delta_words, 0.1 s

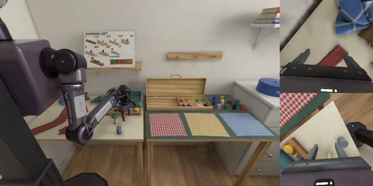R -104 582 716, 0 100 0, -50 0 -87, 57. L -746 598 947, 0 100 0, 75 0 66, 110. Base. Camera 1482, -1 48 88, 100 2 0

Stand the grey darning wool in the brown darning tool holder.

R left 25 down 5 near 30 cw 7 L right 0 B500500500
